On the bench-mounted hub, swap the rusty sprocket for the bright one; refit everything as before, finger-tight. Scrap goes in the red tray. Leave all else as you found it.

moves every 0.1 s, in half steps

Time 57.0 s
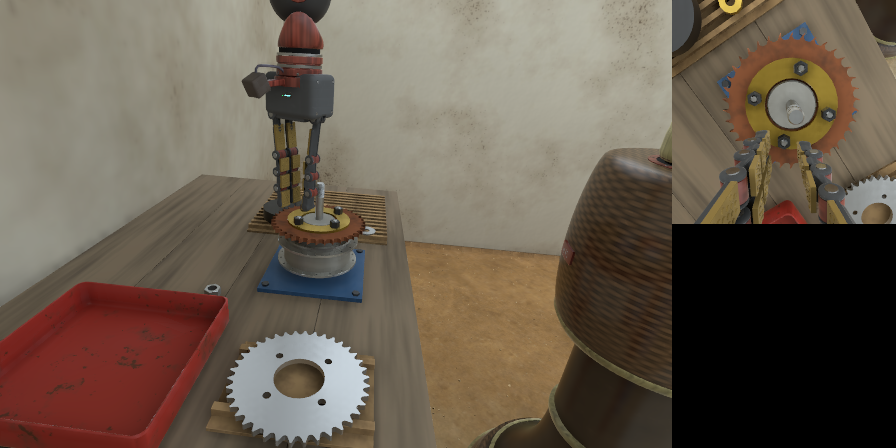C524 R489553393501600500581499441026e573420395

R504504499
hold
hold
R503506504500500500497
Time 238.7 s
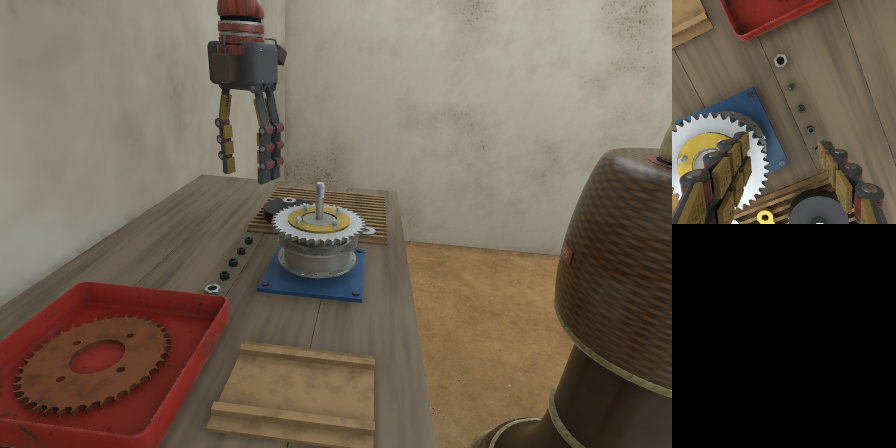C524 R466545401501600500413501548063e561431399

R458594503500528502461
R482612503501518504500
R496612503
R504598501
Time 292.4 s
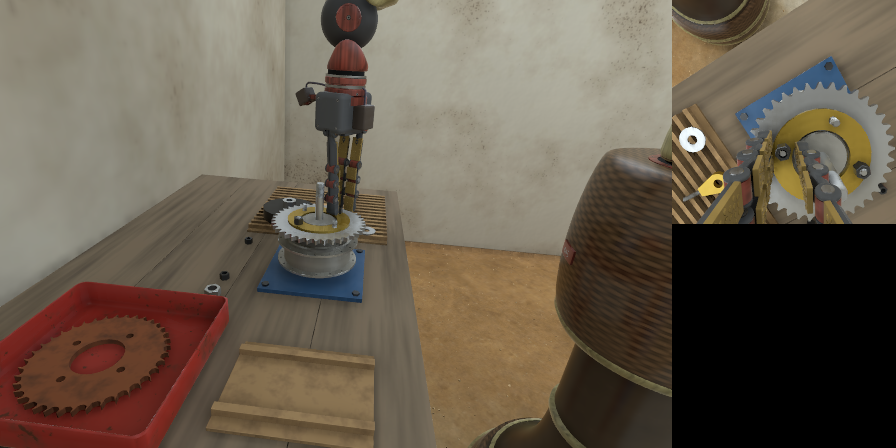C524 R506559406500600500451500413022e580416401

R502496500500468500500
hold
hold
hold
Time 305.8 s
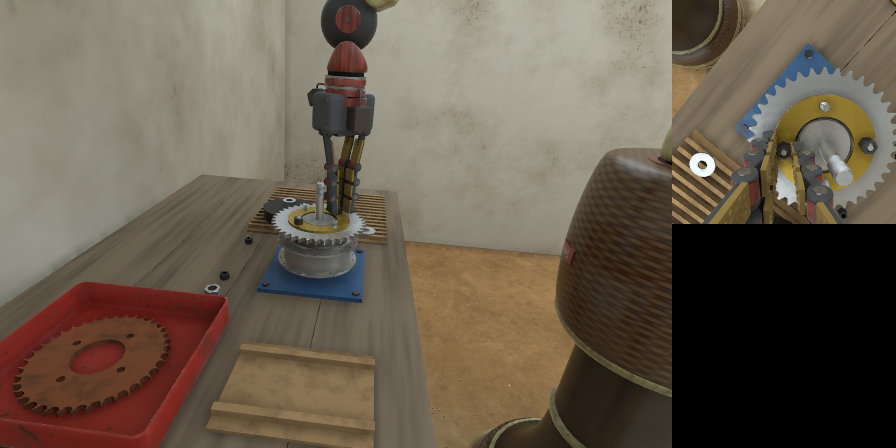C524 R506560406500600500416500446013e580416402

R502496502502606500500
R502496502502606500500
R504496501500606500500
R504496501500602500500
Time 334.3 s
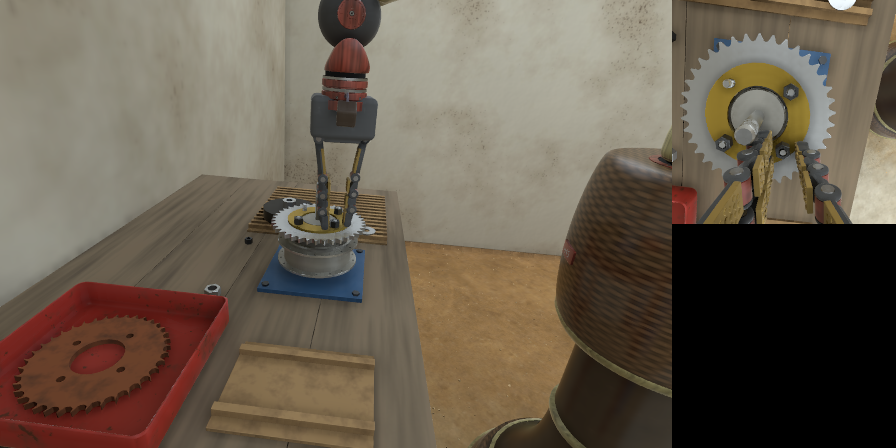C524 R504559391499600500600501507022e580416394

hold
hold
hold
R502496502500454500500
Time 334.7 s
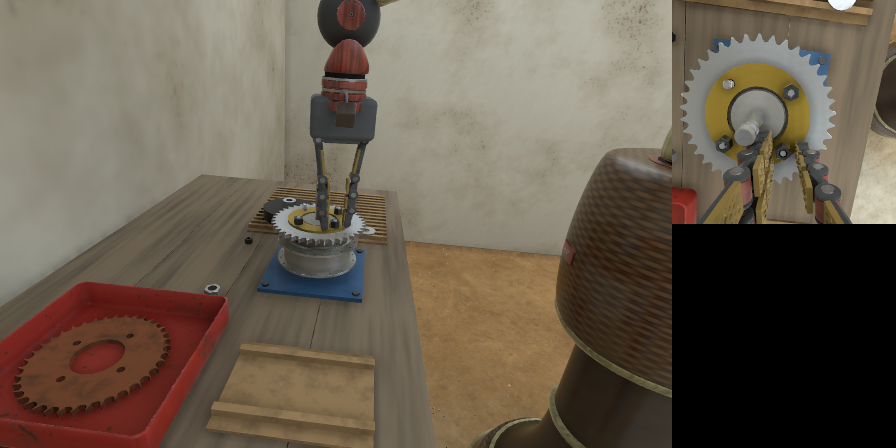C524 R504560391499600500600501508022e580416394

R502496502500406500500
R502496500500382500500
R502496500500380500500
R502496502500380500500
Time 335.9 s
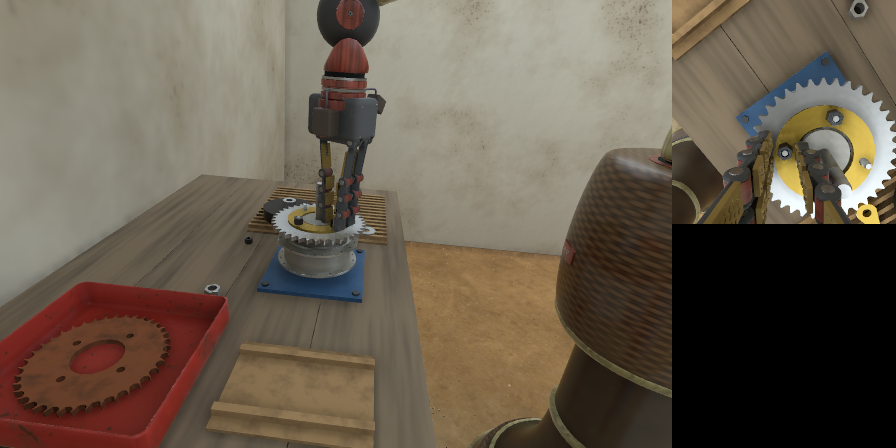C524 R504559391500600500416500555022e580416394

R502498502500380500500
R502498500500380500500
R502496502500380500500
R502496502500380502500
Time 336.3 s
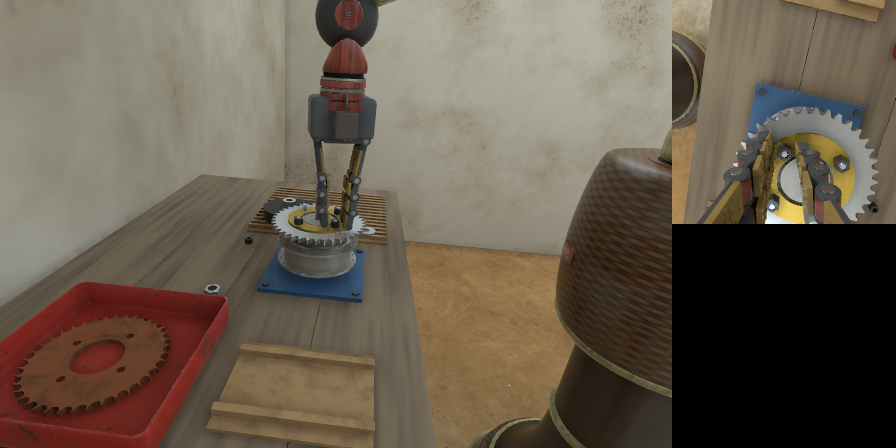C524 R504559391500600500403500474022e580417394

R502496502498380502500
R502496502498380500500
R500496502500388500478
R500496502500426500500
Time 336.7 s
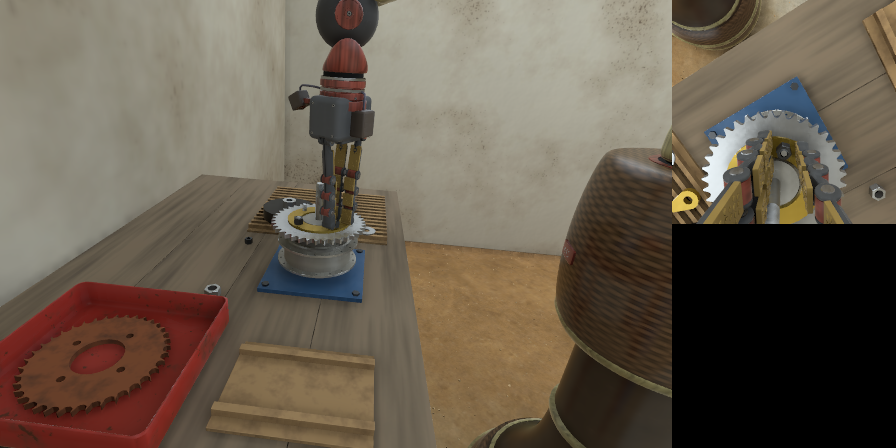C524 R504559391500600500451500413022e580417394

R502496502500468500500
R502496502
hold
hold
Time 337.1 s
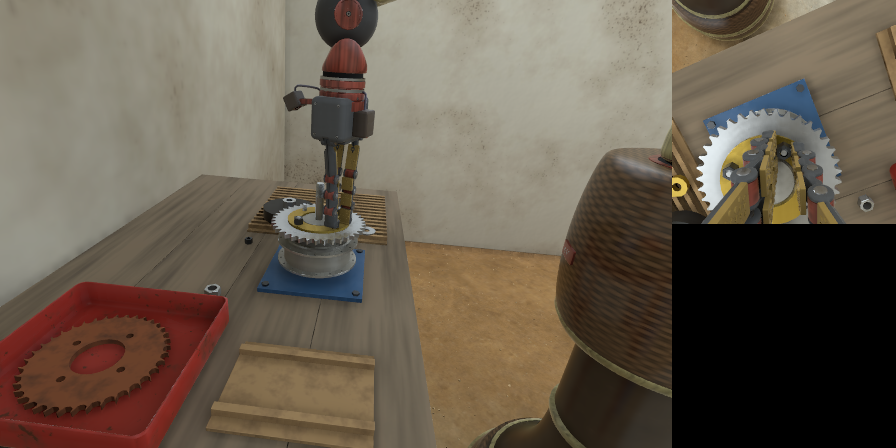C524 R504559391500600500456500410014e580417394

hold
hold
hold
hold
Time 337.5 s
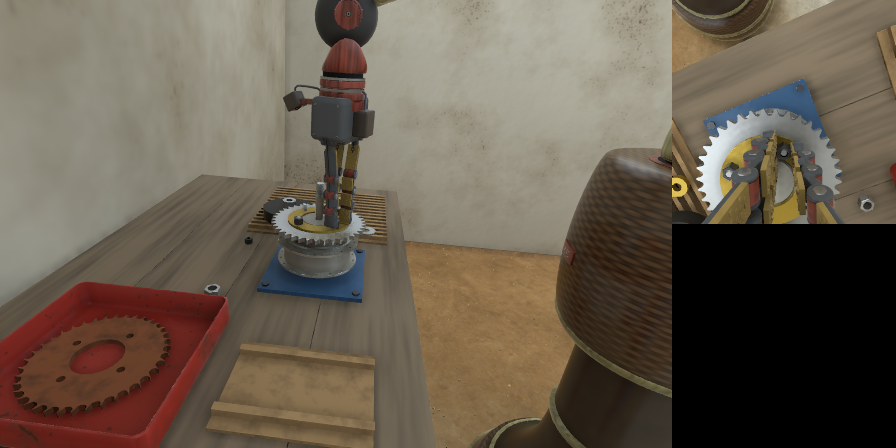C524 R504559391500600500456500410013e579417394

R502496502500548500500
R502496502500598500500
R504496501500624500500
R504496501500624500500
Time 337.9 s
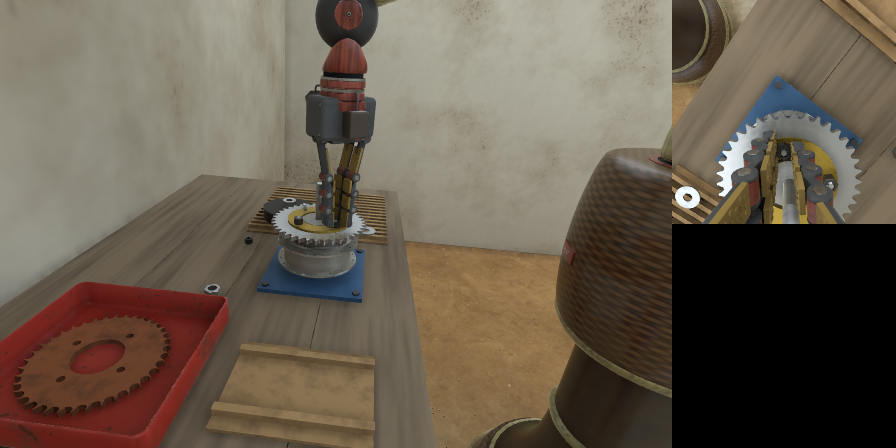C524 R504559392500600500411500454013e580417394

R504496501500624500500
R504496501500626500500
R504496501500626500500
R506496501500626500500
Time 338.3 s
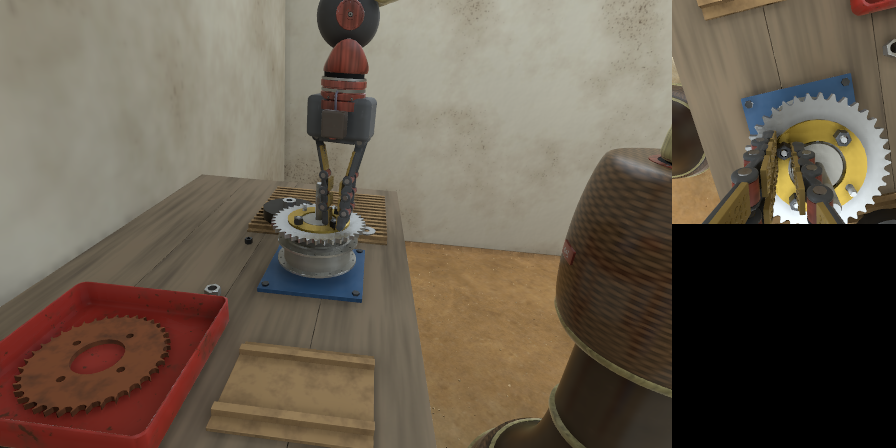C524 R504560392499600500408499539013e580416394

R506496501500624500500
R506496501500624498500
R506496501500626498500
R506496499500626498500
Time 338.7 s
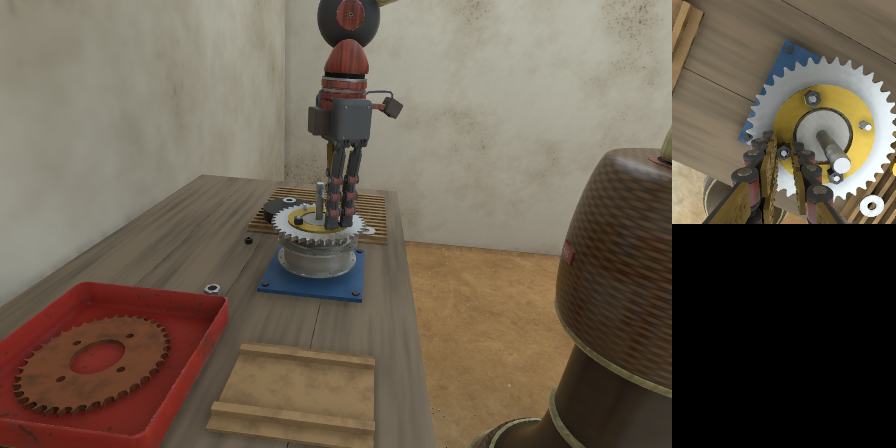C524 R504560391499600500471500596013e580416394

R506496499500626500500
R506496499500620500500
R506496499500592498500
R506496499500562498500
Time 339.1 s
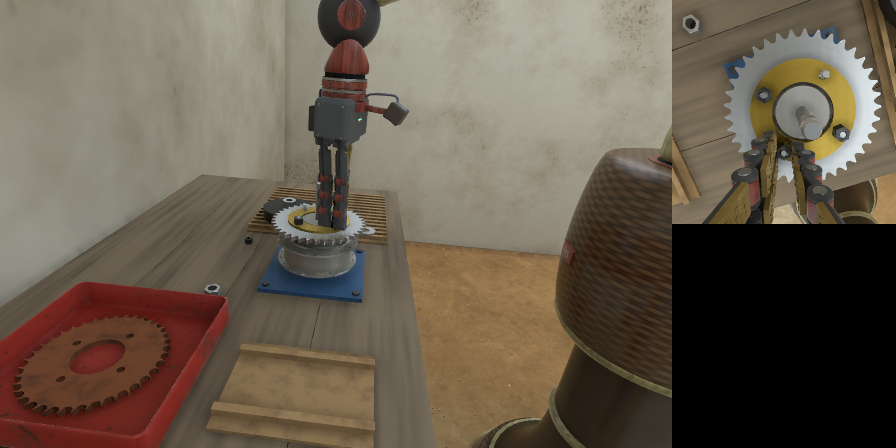C524 R504560391499600500542500591013e580416394

R506496499500544498500
R506496499500540500500
R506496499500540500500
R504496499500540500500
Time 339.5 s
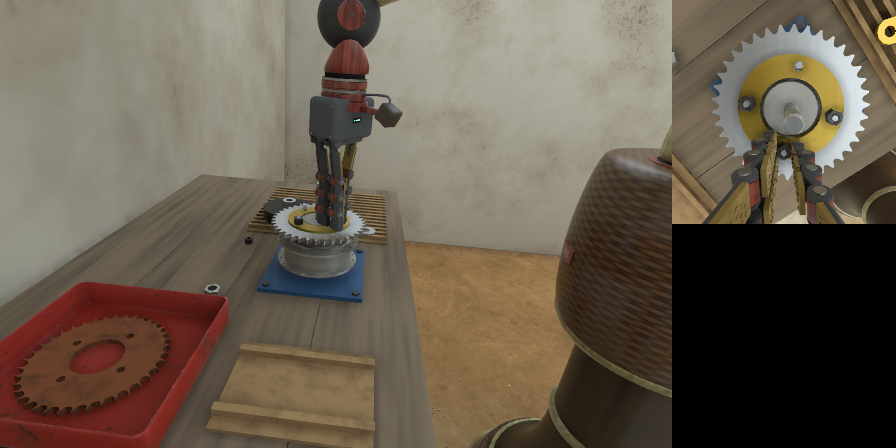C524 R504560391499600501566500575013e580416394

R504496499500540500500
R504496499500540498500
R504496499498540498500
R504496499498538500500
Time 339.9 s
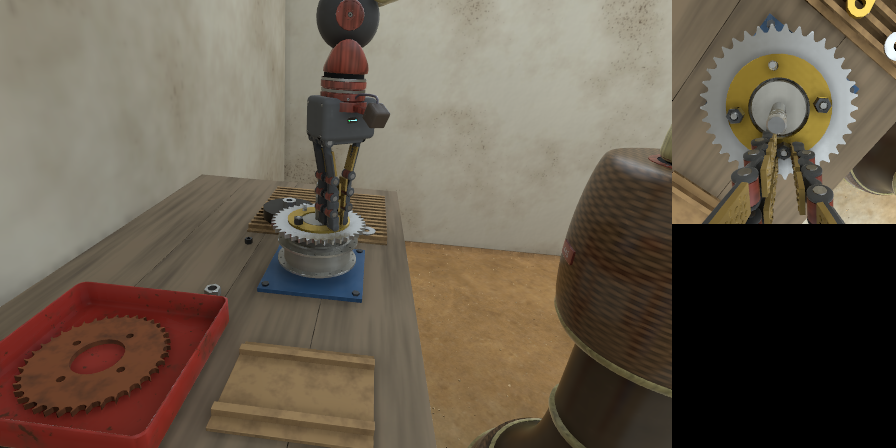C524 R504560391500600500584500554013e580417394

R504496499500530500500
R502496502500492500500
hold
hold
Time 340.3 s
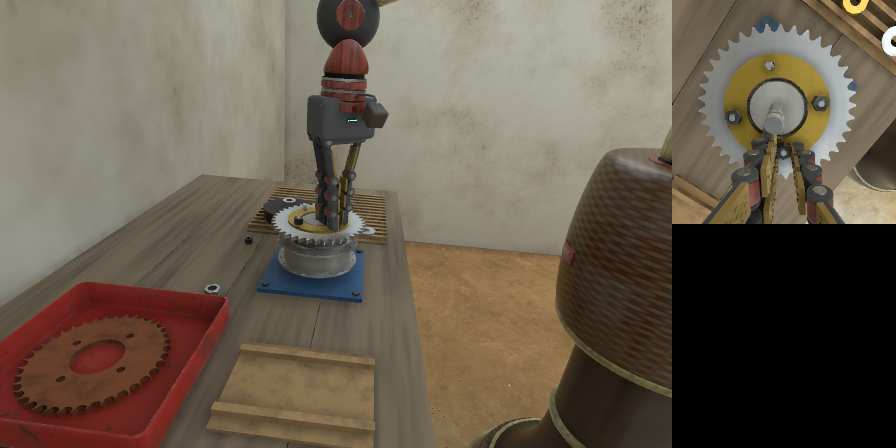C524 R504560391500600500584500554013e580417394

hold
hold
R502496502500498500510
R502496502500498500509
hold
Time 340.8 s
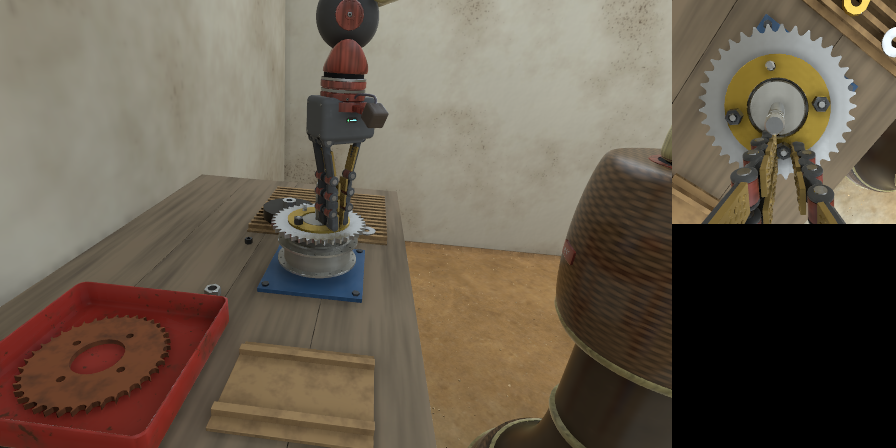C524 R504560391500600500584500554016e580417394

hold
hold
hold
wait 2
R502476500
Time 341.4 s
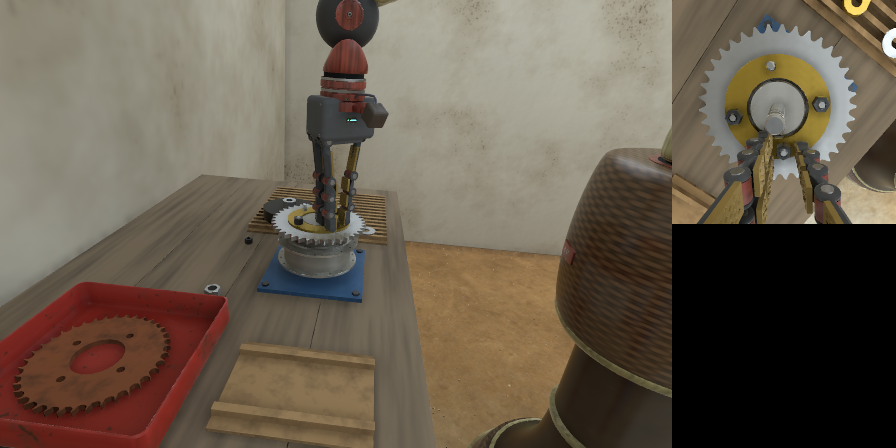C524 R504560391500600500584500555022e580417394

R502454502
R502420502
R503402504
R488392510498504500500
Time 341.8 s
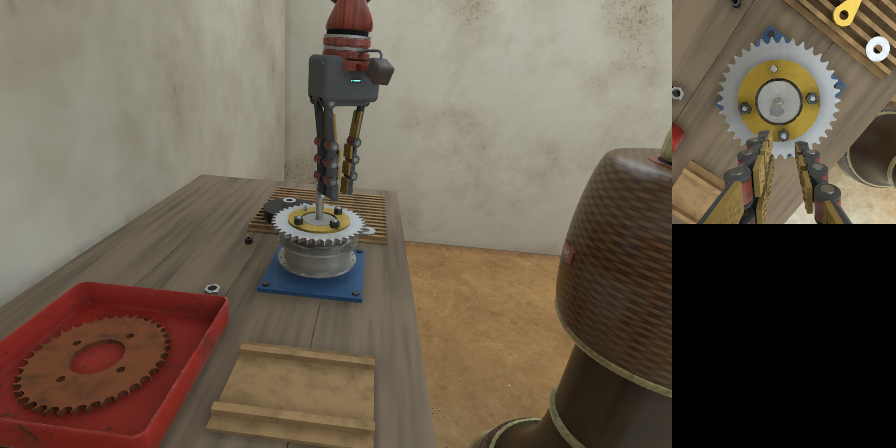C524 R504544391499600500584500555022e586410394

R472406523498510500500
R445458544500512498500
R427514558500510498500
R420554565500508498500
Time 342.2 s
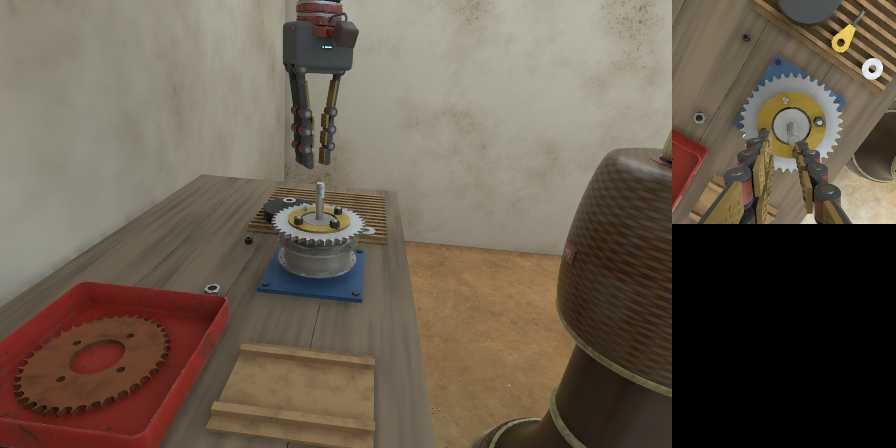C524 R493539400500600499588500548022e582411398

R420562563500508500500
R424562562500508502500
R426562562501508504500
R426562562501508504500
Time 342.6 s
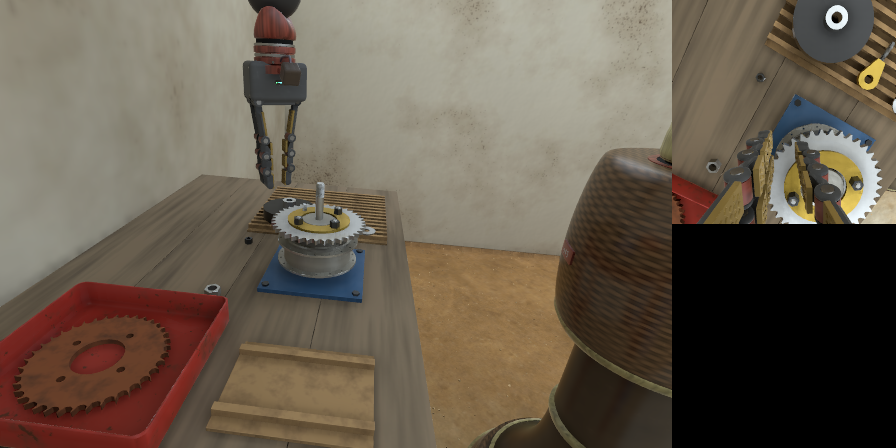C524 R476552413501600499590500543022e568427404

R427566560502508502500
R434580552502508502500
R448590542501508504500
R468590528501508504500
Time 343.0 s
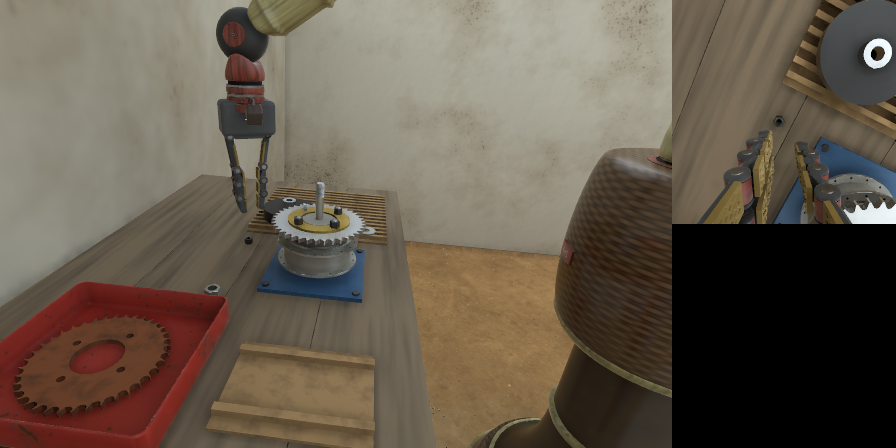C524 R464569422501600499593499538022e557447410

R485578517501506504500
R499560504
R502542502
R502520500
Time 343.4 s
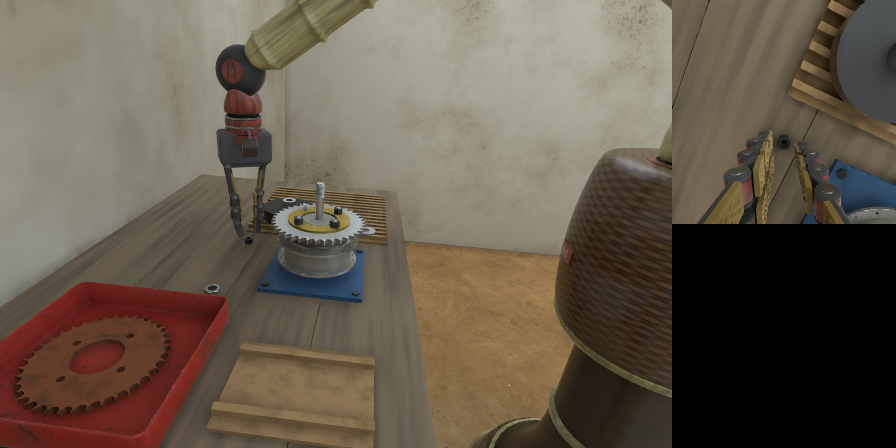C524 R462580423500600500593500536022e553458411

hold
hold
hold
R504504501500504500500
R504512501500506500500
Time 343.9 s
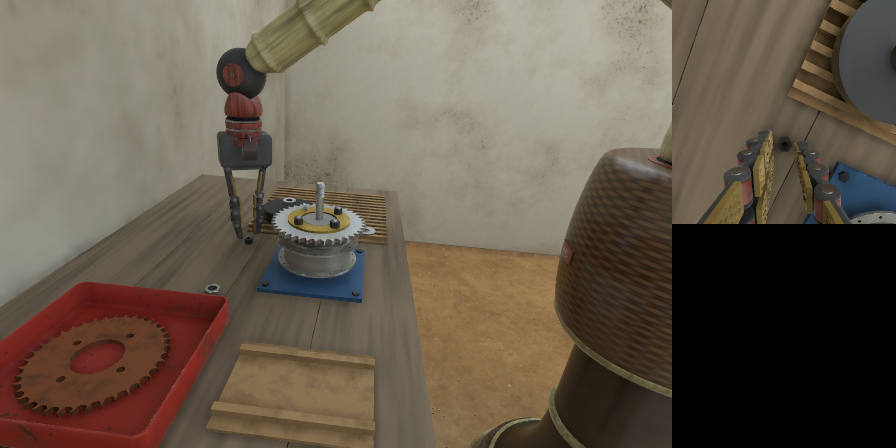C524 R462581423500600500594500535022e553459411

R504516501
R502514502
R504508501500500502500
R504504501
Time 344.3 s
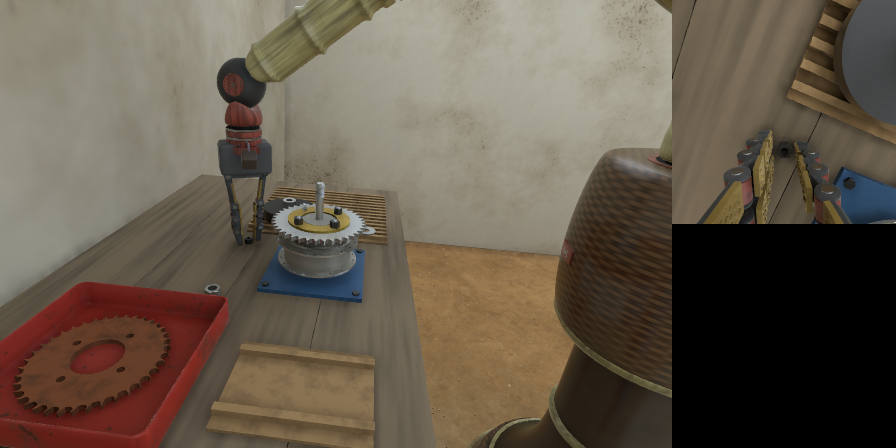C524 R462585423500600500594500534022e553461411

R504500501
hold
hold
R502496502500500500487
hold
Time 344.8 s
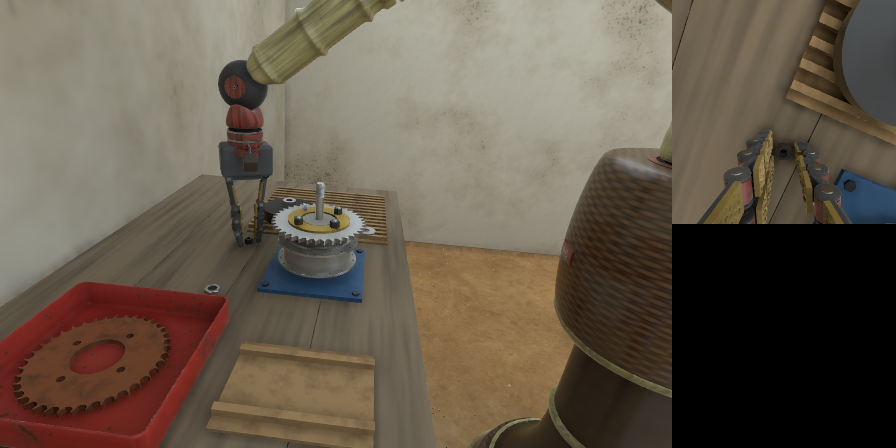C524 R462585424500600500594500534022e553461411

hold
hold
hold
hold
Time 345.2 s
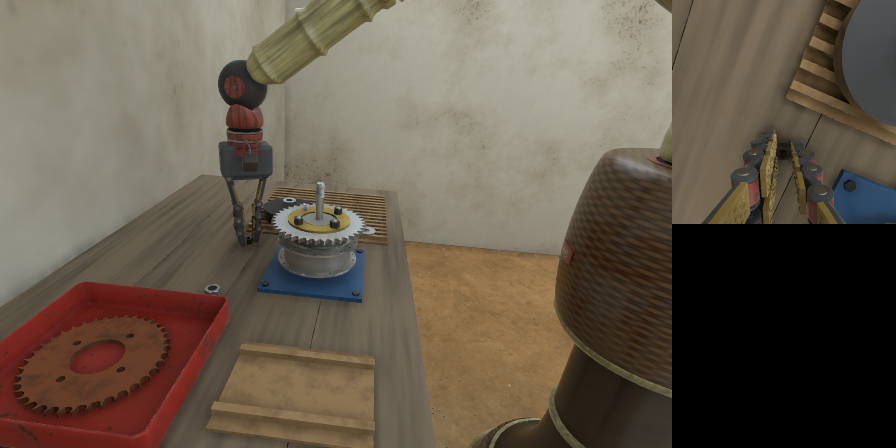C524 R462585424500600500594500534013e553461411

hold
hold
hold
hold
R504478499
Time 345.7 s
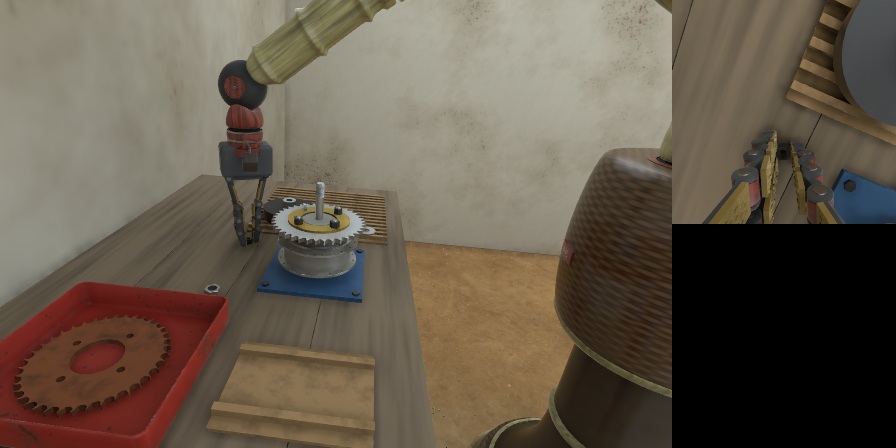C524 R462585424500600500594500534013e553461411

R504458499
R506426499500494500500
R515408495500486500500
R534396484500478500500
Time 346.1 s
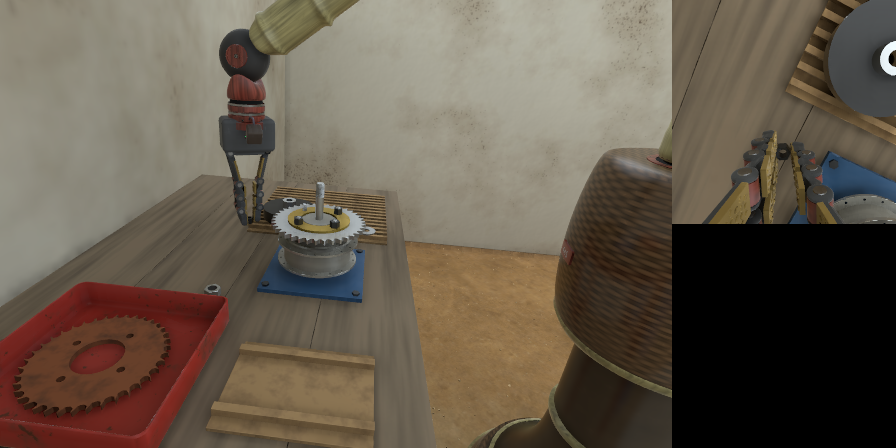C524 R464571423499600500592501539013e555452410

R554398472500472498500
R571406465500470498500
R577410462500472498500
R580414459500472498500
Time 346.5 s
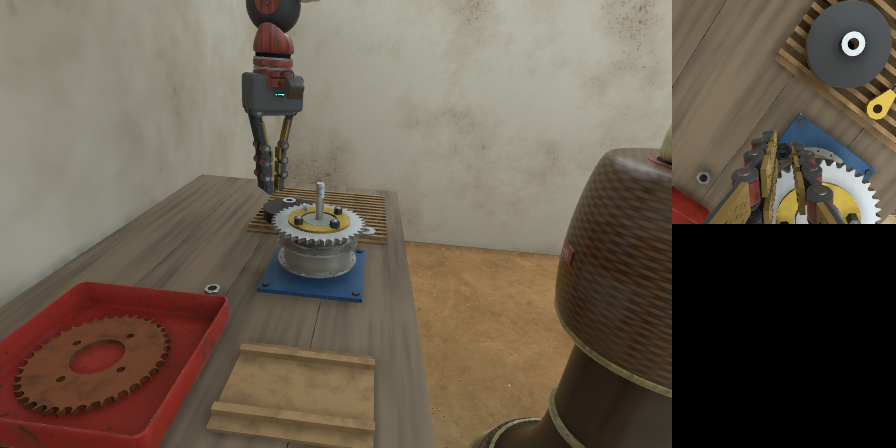C524 R477553415498600501582501557013e566430406

R578418460499472496500
R573446463499470496500
R564480470499470496500
R539528481500478498500
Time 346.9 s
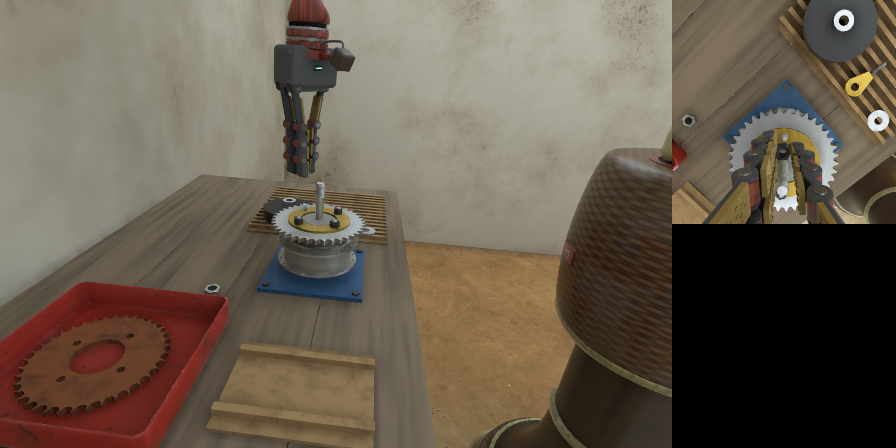C524 R491544408499600501569500572013e578416402

R515556493
R504562501
R501540504
R504512501
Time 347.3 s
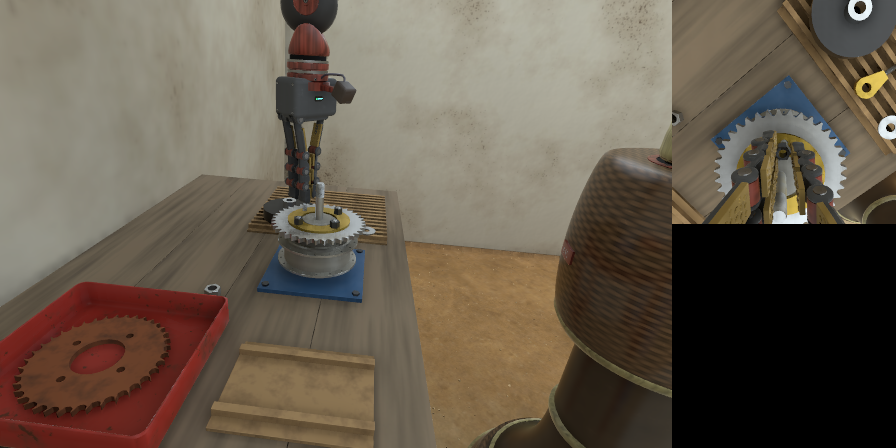C524 R491555408500600500568500574013e575421402

R508500501
hold
hold
hold
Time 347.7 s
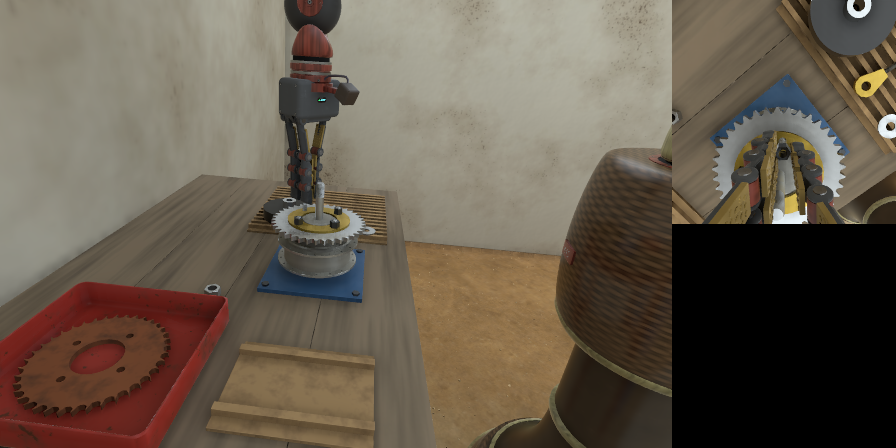C524 R492555408499600500568500574013e575421402

hold
hold
R502498502
R500500502498500500500
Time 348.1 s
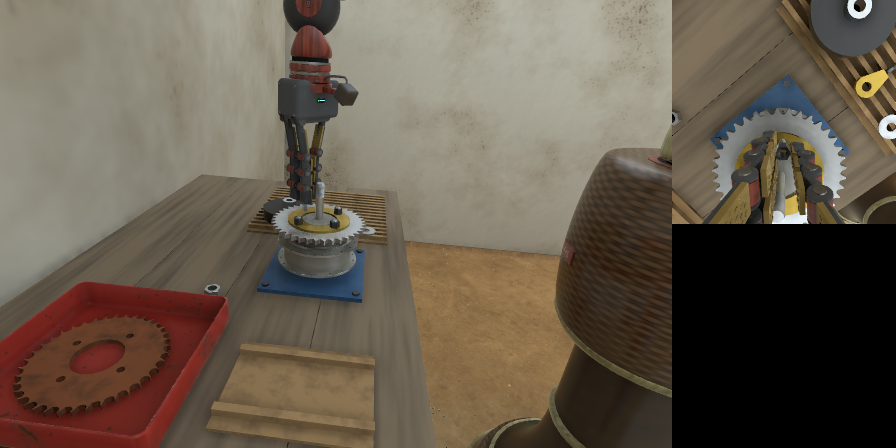C524 R491556408499600500568500574013e575421402

R498504502
R499506504
R502506502500500500500
R504506501
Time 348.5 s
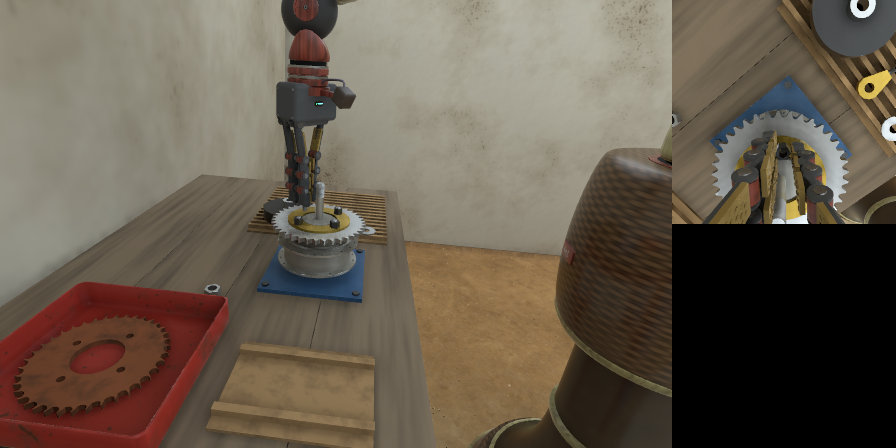C524 R491557408500600500568500573013e574422403

R504508501
R502510502
R502504502
hold
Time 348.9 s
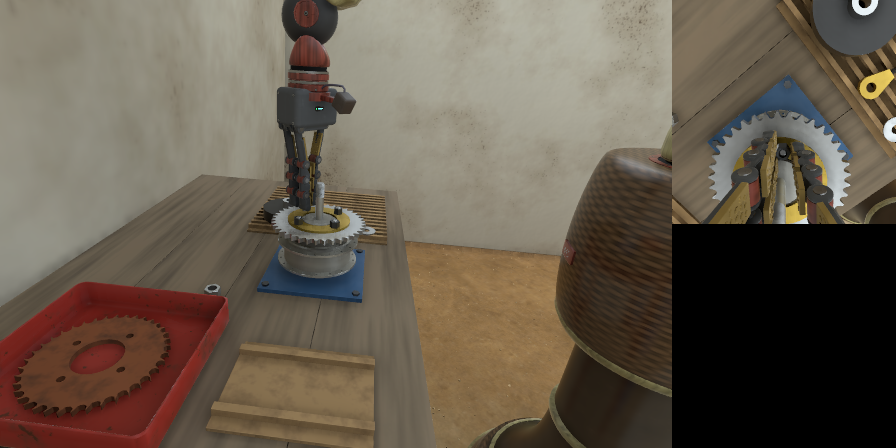C524 R491559408500600500568500574013e573423403

hold
R502500502500542500500
R502500502500584500500
R502500500500608500500
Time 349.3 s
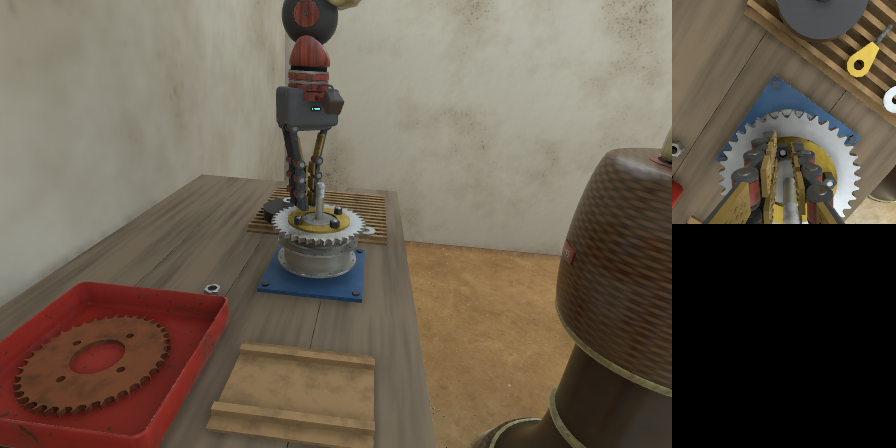C524 R491559408500600499589500545013e573423403

R502500500500610500500
R502500500502610500500
R502500500502610500500
R502500500500610500500
